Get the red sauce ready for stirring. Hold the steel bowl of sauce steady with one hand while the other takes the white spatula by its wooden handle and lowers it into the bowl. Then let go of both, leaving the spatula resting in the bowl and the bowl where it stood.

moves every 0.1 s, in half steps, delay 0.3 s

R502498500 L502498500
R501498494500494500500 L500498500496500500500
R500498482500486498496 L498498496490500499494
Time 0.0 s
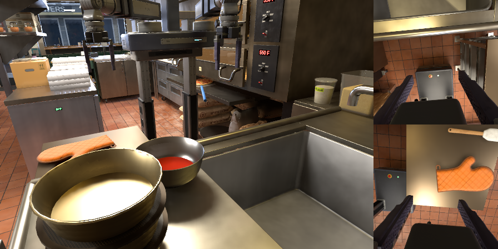C521 R413532488500600500410500456080e421469512 L537532476500600500410500457080e536469500

R499498468500474496500 L499496494484498498500
R498498456503466494494 L497496490480498498492
R497498449503462494500 L497494490478498498500
R497498447501460494500 L497490490476500498496
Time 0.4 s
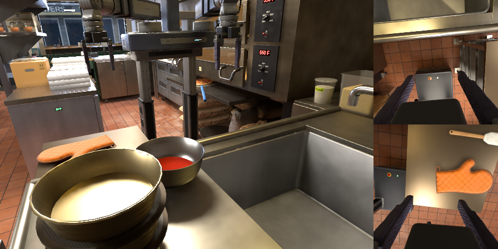C521 R413532484502600501414502448076e420469508 L537532475501600494410498456074e535469503

R497498447501458492500 L499488490474500500500
R497496447501460492495 L497486490474498500496
R497496447499460492500 L497484490476498500500
R497496449499460494500 L497482492476498498496
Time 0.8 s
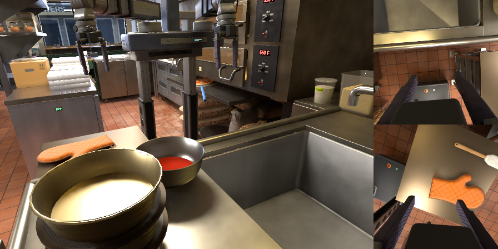C521 R412532474506600503432506427073e416469496 L536531472502598479410492456066e533469511

R497496449499460494500 L497480492476500498500
R497496447499460492495 L497478494476500500496
R497496447499460492500 L497476494476500500500
R497496449497460492500 L496474496476498500496
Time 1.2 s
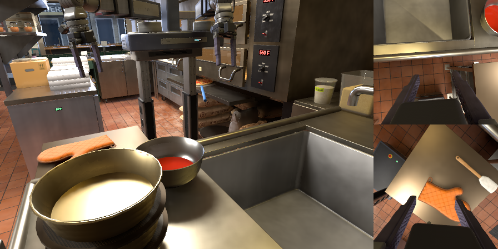C521 R411532463510599505455509411068e413469484 L535528470504593463411486457058e532469519

R499496450497462492500 L496472496476498500500
R499494448497460492495 L496468496474500500497
R497494447497460492500 L496468498474500500500
R497494447495460491500 L494466499476500500496
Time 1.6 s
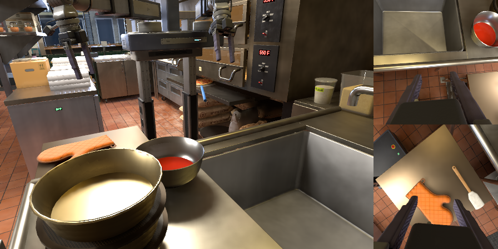C521 R410532453514599507482509402063e409469473 L534523469504585448411480459050e531469526

R497496449495460489500 L494464501476500502500
R499494450495462489495 L496462502476500502496
R499496450495462491500 L496462504476500500500
R499494448495460491500 L496460504476500500497
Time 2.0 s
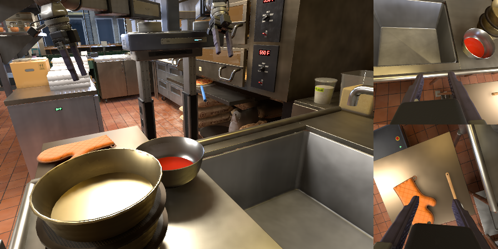C521 R409531442518598509510507401058e406469461 L533517468504576435411473463043e529469534

R498494454495464491500 L495462506478500500500
R498494462495470491500 L497466506482500502500
R500496476496482496500 L499476506488500501500
R501496490498492498500
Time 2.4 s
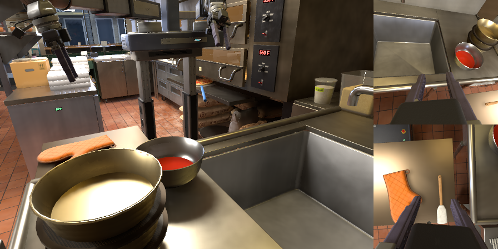C521 R409530432522597511536502407053e403469449 L532510469504564423411468468036e528469542

L502494502498500500500
hold
hold
hold
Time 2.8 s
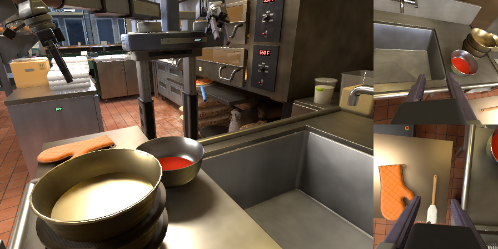C521 R409530428523597511544500410053e402469446 L531507469504560420411466470036e528469545

hold
R504498502 L504498502
hold
hold
R502496502
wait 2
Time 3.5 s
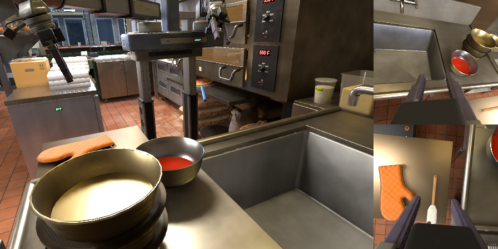C521 R409530429524597511544500410053e402469446 L531507469504560420411466470036e528469545

R502498502
R502502502 L502504502
R502510502e500512500 L502512502e500512500
R502520500e500522498 L502520502e500522500
R502528500e500532498 L502528500e500532500
R502538500e502538500 L502538500e500538500
R502546502e502546500 L502546502e500546498
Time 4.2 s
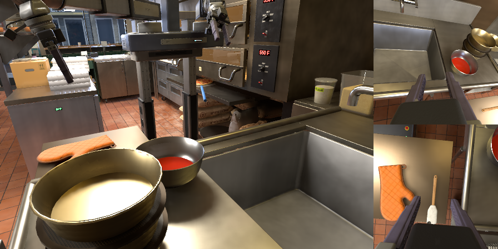C521 R409532429523597511544500410053e402472446 L531509469504560420411466470036e528472545

R502552502e504548502 L502554502e500548498
R502560502e506548503 L502560502e501548494
R502558502e506548503 L502558500e501548494
R502560502e504548502 L502556502e500548496
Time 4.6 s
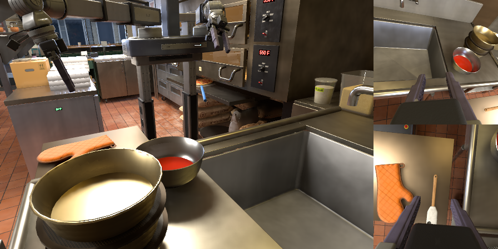C521 R409540429523597511544500410053e402480446 L531517469504560420411466470036e528480545

R502558500e500548500 L502552502e500548500
R502556500e500548498 L502552502e500548500
R502558500e500548500 L502554500e500548498
R502558502e502548500 L502554500e500548498
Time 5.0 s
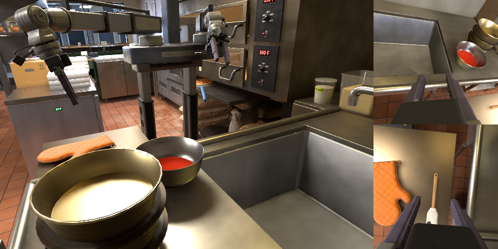C521 R409550429522597511544500410053e403490446 L531528469504561421411466469036e528490544

R500558502e502548500 L502554502e500548498
R500558502e500548500 L502552502e500548500
R500558502e500548500 L502554502e500548500
R502558500e502548500 L502552502e500548498
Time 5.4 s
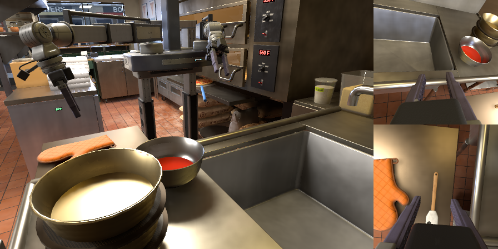C521 R409560429522597511544500410053e403500446 L531538469504561421411466469036e528500544

R502558500e502548500 L502554502e500548498
R502558500e502548500 L502552500e500548498
R502558502e502548500 L502552500e500548498
R502556502e500548500 L502552502e500548500
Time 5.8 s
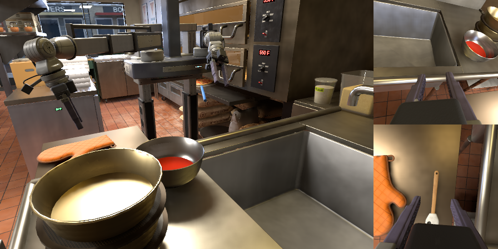C521 R409570429522597511544500410053e403510446 L531548469504561421411466469036e528510544

R502558502e502548500 L502552502e500548500
R502556502e500548500 L502552502e500548500
R502558500e502548500 L502554500e500548498
R502556500e500548500 L502552500e500548498
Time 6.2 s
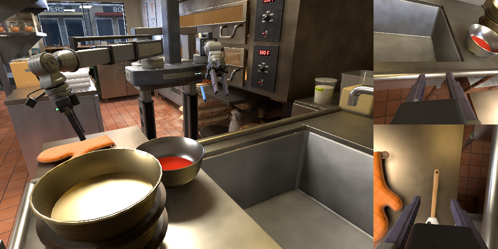C521 R409580429522597511544500410053e403520446 L531558469504561421411466469036e528520544

R500556500e500548500 L502552502e500548500
R500558502e500548500 L502552502e500548500
R502556502e500548500 L502552502e500548500
R502554502e500548500 L502548500e500548500
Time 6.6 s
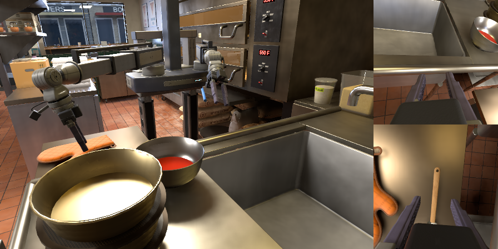C521 R409590429522597511544500410053e403530446 L532568469504561421411466469036e528531544

R502546500e496548498 L502542500e500548504
R500536500e496540498 L500532502e500540504
R502522502e498526498 L500522502e500526502
R502508502e500510500 Le500510500
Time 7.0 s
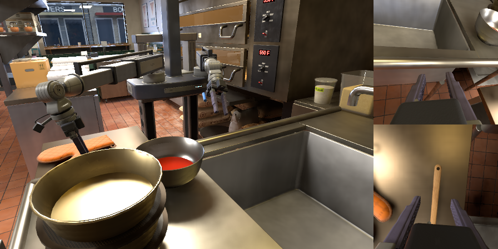C521 R409600429523597511544500410053e402540446 L532577469504561421411466469036e528540544

Re500504500
L502498502
hold
hold
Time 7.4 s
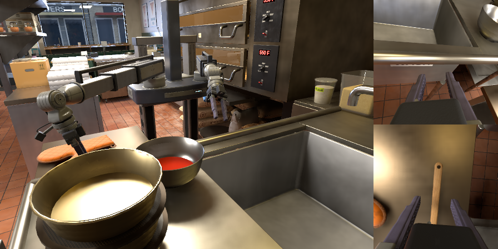C521 R409604429523597511544500410053e402544446 L531581469504560420411466470036e528544545

hold
L502500500
R502508502e500510500 L502508500e500510500
R502524502e500528500 L502526500e500528500
R502542500e502542500 L502542502e500542500
R502546500e500548498 L502546502e500548500
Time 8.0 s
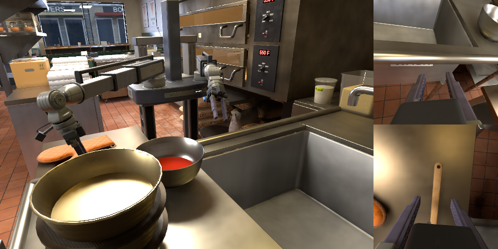C521 R409605429523597511544500410053e402544446 L531581469504560420411466470036e528544544

R502540500e500542500 L502540502e500542500
R500524502e500528500 L502526500e500528500
R500508502
hold
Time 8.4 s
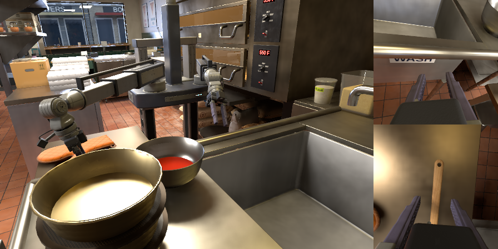C521 R409613429523597511544500410053e402553446 L532590469504560420411466470036e528553545

hold
R500498498500500500487
R498498496500500500460
R498498496500500500460
